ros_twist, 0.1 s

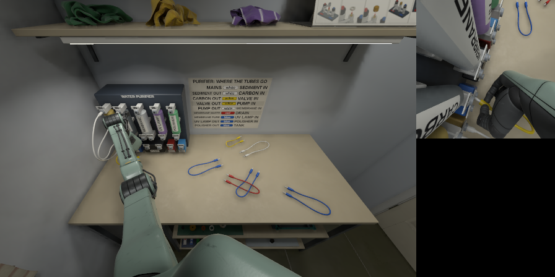R 768 -409 139, 75 -3 -66, -64 -25 -73, 0, tips 25 42 128, 25 67 131, 8 55 75, -14 51 67. Base. Head -63 43. Camera 67 -73 758, 33 -66 -68, -89 -45 0

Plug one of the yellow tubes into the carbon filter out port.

twist: {linear: {x: 0.000, y: 0.000, z: 0.000}, angular: {x: 0.00, y: 0.00, z: 0.00}}
gripper: {position: 0.000}
thumb: {thumb_x: 0.000, thumb_y: 0.000, thumb_z: 0.000}
index: {index_x: 0.000, index_y: 0.000, index_z: 0.000}
middle: {middle_x: 0.000, middle_y: 0.000, middle_z: 0.000}
ring: {ring_x: 0.000, ring_y: 0.000, ring_z: 0.000}
cmd_vel: {linear: {x: 0.000, y: 0.000}, angular: {z: 0.00}}
head: {pan: 0.00, tilt: 0.00}
